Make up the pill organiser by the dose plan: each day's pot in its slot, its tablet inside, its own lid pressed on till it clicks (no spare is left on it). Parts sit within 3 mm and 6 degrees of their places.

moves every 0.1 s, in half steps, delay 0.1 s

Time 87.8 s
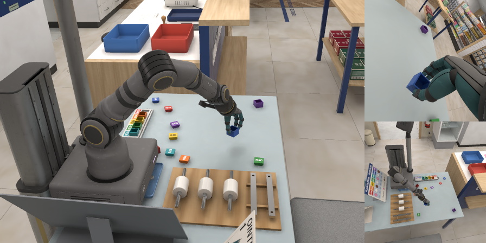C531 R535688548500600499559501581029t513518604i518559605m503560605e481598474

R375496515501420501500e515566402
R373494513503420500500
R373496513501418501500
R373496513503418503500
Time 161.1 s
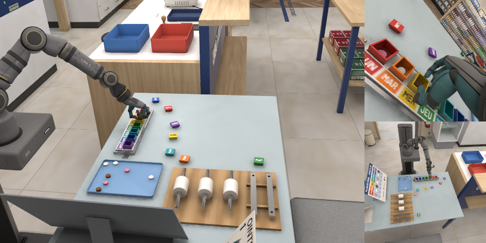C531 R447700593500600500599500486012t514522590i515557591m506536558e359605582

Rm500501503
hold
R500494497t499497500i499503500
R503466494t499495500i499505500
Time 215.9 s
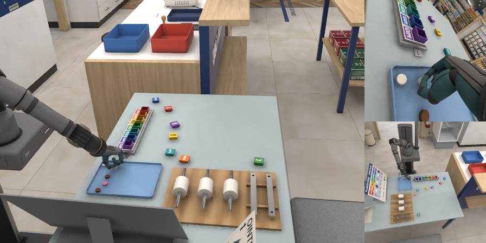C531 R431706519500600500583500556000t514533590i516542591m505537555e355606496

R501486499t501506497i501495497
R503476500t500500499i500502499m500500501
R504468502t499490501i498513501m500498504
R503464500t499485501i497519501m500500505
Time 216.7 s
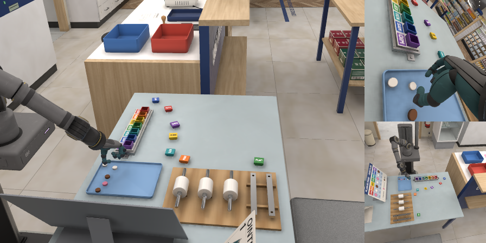C531 R432698518500600500583500556018t514518591i514561592m505537560e352601499

hold
R500504500t500501500i500499500
R500524500i500498499
R499546501t500504499i500496499m500500499
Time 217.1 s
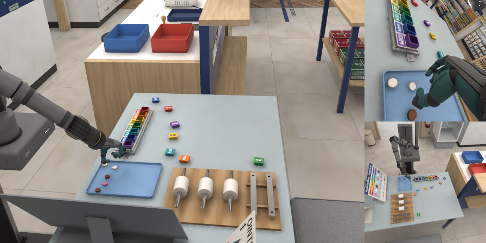C531 R432699518500600500583500556018t514517591i514561592m505537562e353601499

R499554501t500501500i500499500m500500501
R500548503t500503499i500497499m500500499
R501528501t500499500i500499500m500500501
R500514500t500500501i500501500
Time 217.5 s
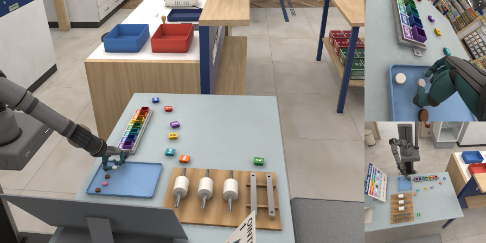C531 R432708519500600500583500556014t514520590i514558591m505537562e356607496

Rt500499501
Rt500502500i500498501
Rt501505500i501496501
hold
Ri501495500
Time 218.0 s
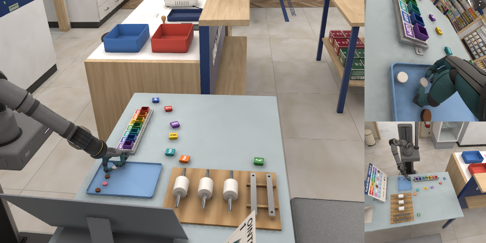C531 R432708519500600500583500556012t514522591i515556591m505536563e356607496

Rt500502500i500495500
Ri500495500
Rt500498500i499500500
Rt500500499i500499499m500500499
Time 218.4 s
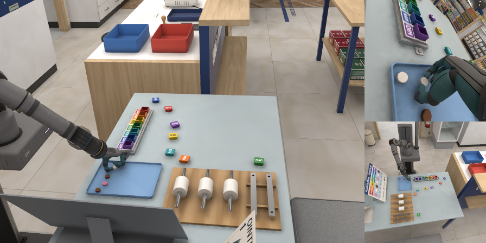C531 R432708519500600500583500556007t514524591i515552592m505536563e356607496

Rt501503498i501497498m500500497
Rt501505498i501495498
Rm500500497
Rt500506498i501495498m500500497
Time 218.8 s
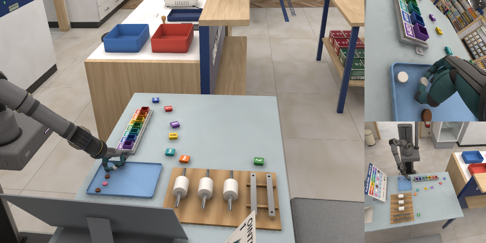C531 R432708519500600500583500556006t515525590i515551591m506537560e356607496

Ri501495498
Rm500500497
hold
Ri501494498m500500497
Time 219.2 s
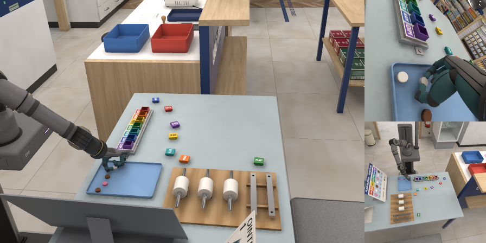C531 R432708519500600500583500556006t514525590i516551591m506537557e356607496

R500494500
R500468500
R501438501m500501498
R505414514500498500500
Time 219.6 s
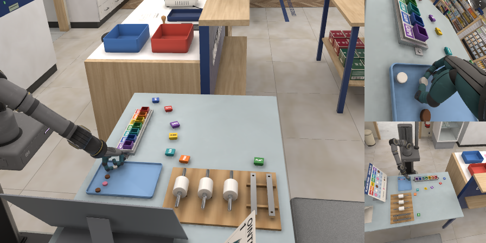C531 R432705519500600500583500556006t514525590i516551591m506537554e354604497

R510410534500494500500
R517434569500486500500
R524466597500478500500
R529490614500474500500
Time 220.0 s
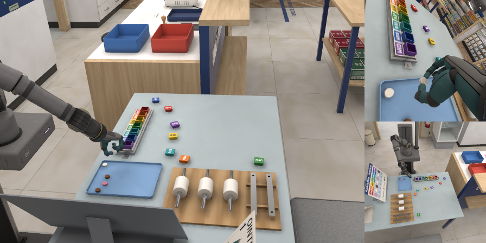C531 R434692526500600500580500560006t514525590i516551592m506538553e354597505

R530498622500474500500
R530500622500472500500
R529506617501470499500
R524520597501478499500
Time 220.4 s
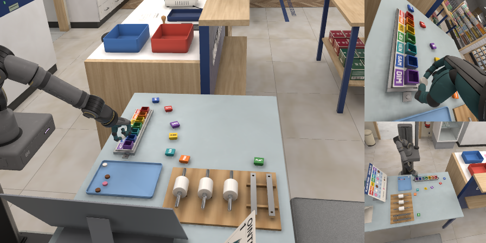C531 R439691548500600500569500573006t514525590i516551592m506538553e363599512

R518534573501486499500
R510530543
hold
hold
